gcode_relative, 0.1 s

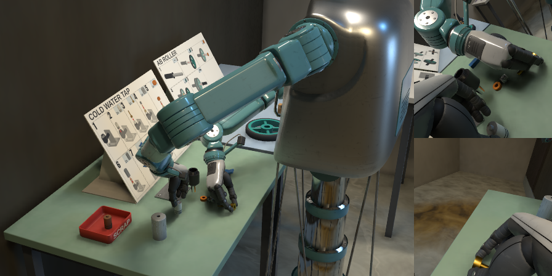R 240 143 15, -55 1 -84, 2 100 0, 6, tips 15 31 124, 16 61 125, 6 45 63. L 371 225 51, 0 0 -100, -8 100 0, 32, tips 15 -23 125, 21 -70 126, 4 -71 125. Base. Camera -300 1354 886, 41 -80 -44, -89 -45 -1

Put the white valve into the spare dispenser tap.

T1 G91 G1 X0.0 Y0.0 Z0.0 A0.0 B0.0 C0.0 S0.0
T2 G91 G1 X-0.1 Y0.0 Z-3.5 A0.0 B0.0 C0.0 S22.5
T2 M100 (thumb) 0.1 -1.0 0.0
T2 M100 (index) 0.0 1.6 0.0
T2 M100 (middle) 0.0 1.2 0.0
